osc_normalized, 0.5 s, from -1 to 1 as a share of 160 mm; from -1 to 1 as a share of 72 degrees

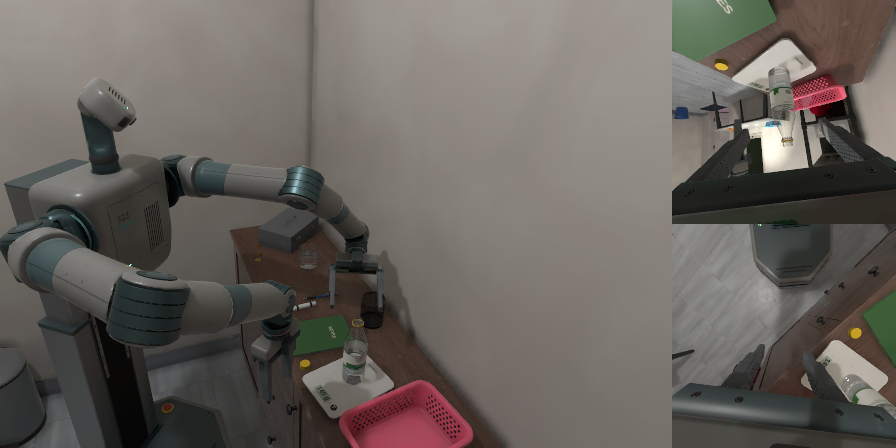R 547 -101 134, -1 0 -100, 23 97 0, 70. L 670 188 199, 25 -87 -42, 96 28 -1, 128. Camera 867 -807 972, -23 86 -45, 96 28 5

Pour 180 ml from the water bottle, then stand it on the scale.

done
